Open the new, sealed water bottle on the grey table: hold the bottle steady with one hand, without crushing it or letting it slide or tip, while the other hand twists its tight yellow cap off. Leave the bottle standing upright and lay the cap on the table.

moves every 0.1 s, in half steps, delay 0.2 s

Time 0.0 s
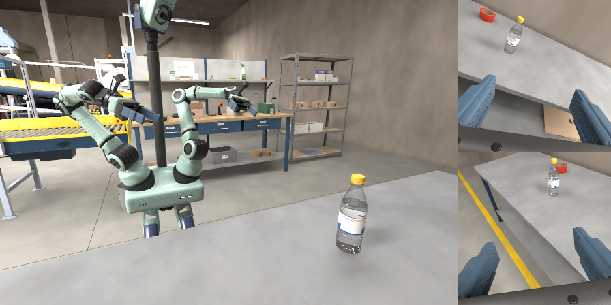C515 R432522441590542484486493401094e323508498 L517521503527534410411474463094e429507577

hold
R500496500e506492509 L500496500e497492494
R500484500e515472518 L500484500e494478483
R501466499e523450528 L501466499e493458473
R500448497e528436531 L501448499e493444467
R501434496e530430530 L501434496e494438466
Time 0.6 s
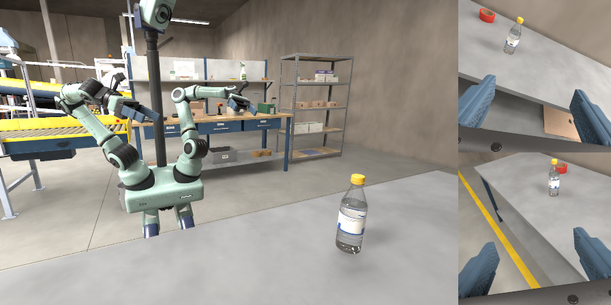C515 R432519441589542484486493401094e325505500 L517519503527534410411474463094e429504574

R501434499e527432524 L500434497e494440469
R501438499e521438518 L500440497e496442473
R500448500e515442516 L500448500e497446477
R501450499499500499500e514444514 L501450499499500499500e497446477
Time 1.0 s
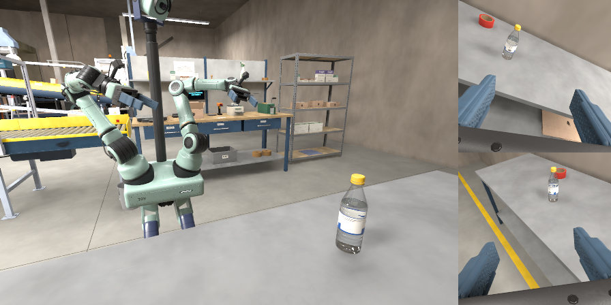C515 R432508440589542484486493401094e329493505 L517508503527534410411474463094e428494569

R501450499e514444514 L501450499e497446475
R500448500e518444516 L500450500e497444469
R500458500e520446517 L500458500e496446465
R499472501501500501500e518456518 L499472501501500501500e496454467
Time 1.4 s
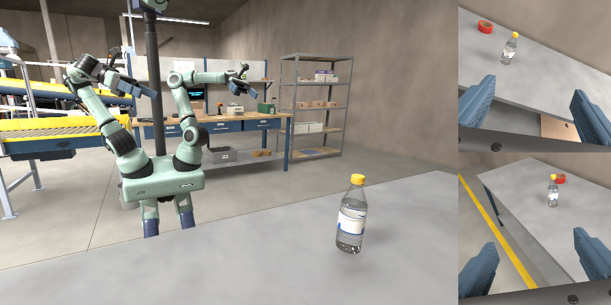C515 R432499440590541484485492401094e332483507 L517499503528533410411475463094e427484565

R499490501e515474516 L499490501e499472476
hold
hold
hold
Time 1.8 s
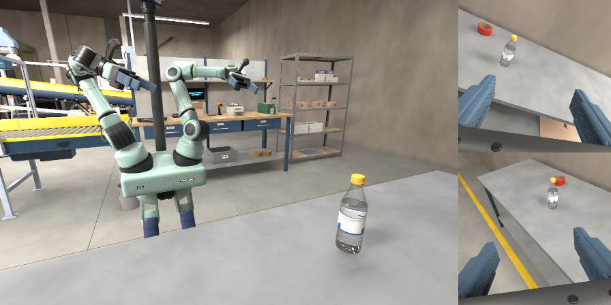C515 R432496440589542484485493401094e335478510 L518496502527534410411474463094e426478560

hold
R501500496 L501498496
L506504489
L513518479
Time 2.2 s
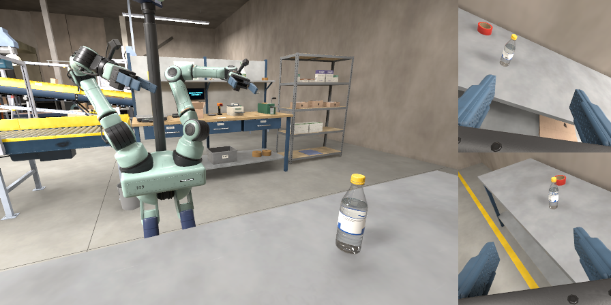C515 R432496440589542484485493401094e335478510 L517496503527534410411474463094e426479560

L521534459501500499500
L534550438
L543562421503500497500
L548572410504500496500
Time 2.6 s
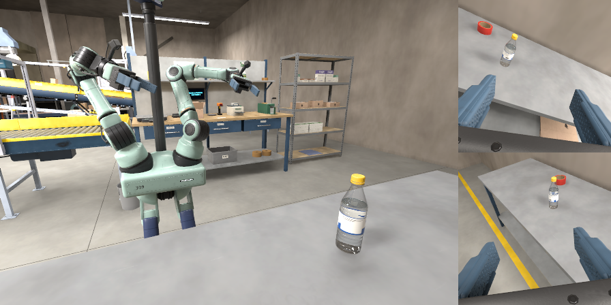C515 R432496441590542484486493401094e335478510 L520500497527534410411475463094e430477560

L550578405503500494500
L550580403503500494500
L553582403
L553582403503498494500
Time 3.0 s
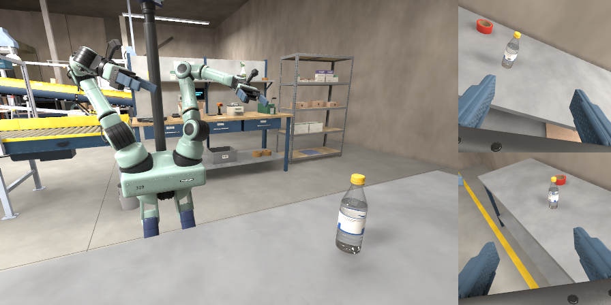C515 R432496441590542484485493401094e335478510 L529513482528535410410478463094e445473560

L553582403504498496500
L553582403504498496500
L553582403504500496500
L553582403503500494500
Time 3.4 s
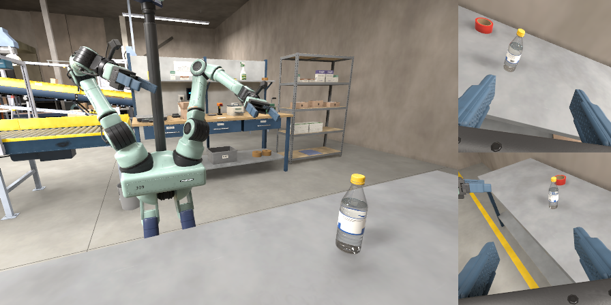C515 R432496441590542484485493401094e335478510 L538527465529536411409480463094e467471556

L553582403504498493500
L553582403504498493500
L556582403
L556580403503500494500
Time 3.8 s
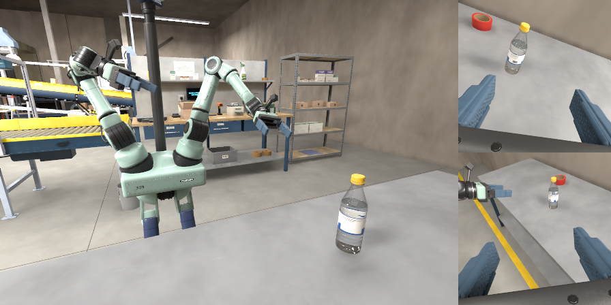C515 R432496441589542484485493401094e335478510 L547541448530538412409484462094e486471537

L556580403501498493500
L553580403503498492500
L553582403504498493500
L553582403504500493500
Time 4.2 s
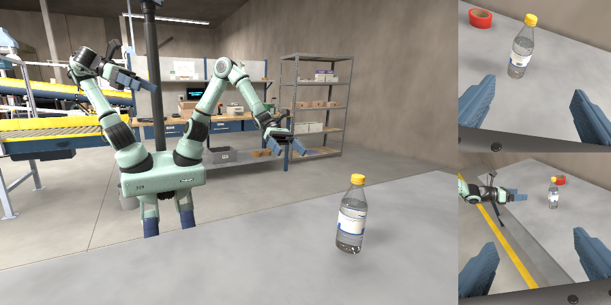C515 R432496441589542484485493401094e335478510 L556555431531538413408488462094e498476512

L553582403504500493500
L553584403503500492500
L551582407503498492500
L547578414504498490500
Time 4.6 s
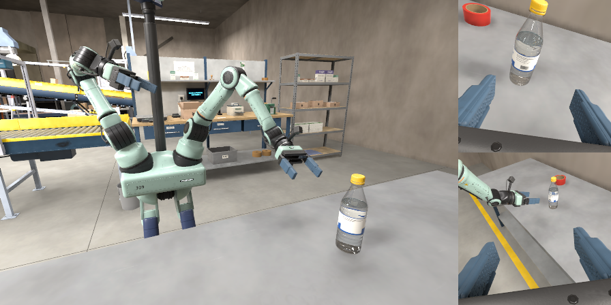C515 R432496441589542484485493401094e335478510 L564570415532540414408492462094e505489492

L541568425506498492500
L531556438506500492500
L523540458
L514522477501500496500
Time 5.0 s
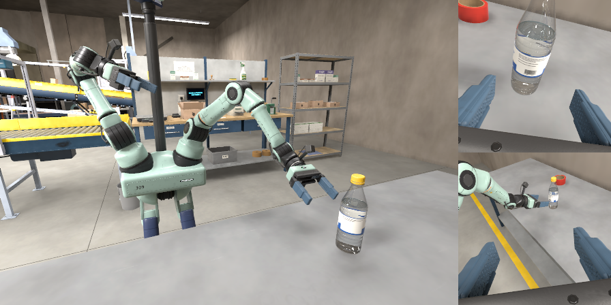C515 R432496441589542484485493401094e335478510 L571582401534541415408498462094e509503479

hold
hold
hold
hold
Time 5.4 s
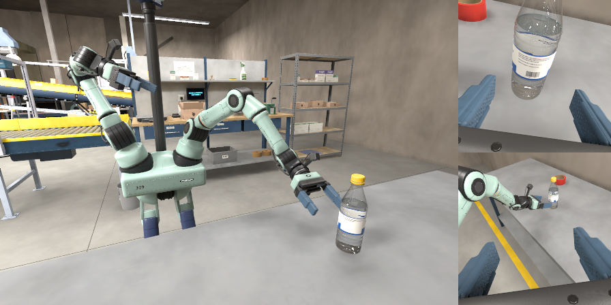C515 R432496441590542484485493401094e335478510 L573585398535541416408500462094e510507477

L509498483494500497500
L519498465489498494500
L530502445480498491500
L537506432477498491500
L538514425480500491500
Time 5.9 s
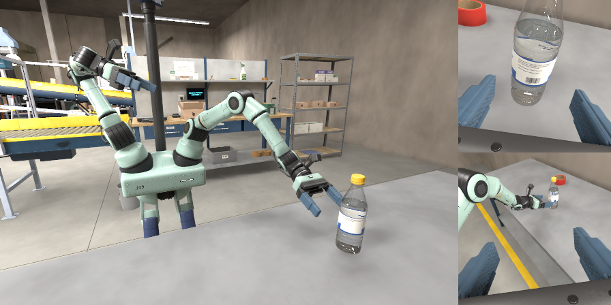C515 R432496441590542484485493401094e335478510 L575585394536536414408500461094e510511475

L536518425484500493500
L530518434490500496500
L524516445494500497495
L517510460
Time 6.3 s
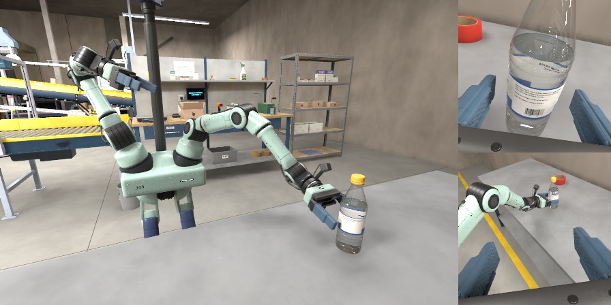C515 R432496441589542484485493401094e335478510 L582588381537525411408500461094e513527470

L513508476
L507504487500498500495
hold
hold
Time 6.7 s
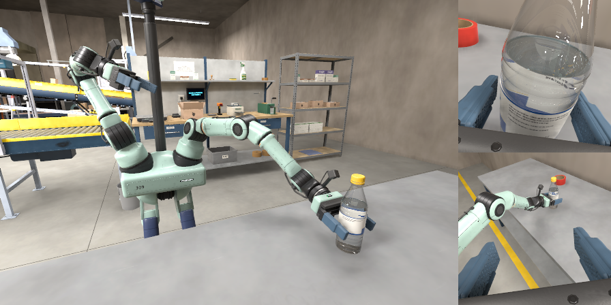C515 R432496441589542484485493401094e335478510 L584589376538524411408500461084e514534469

L499500499500500500495
hold
L500500500500500500495
hold
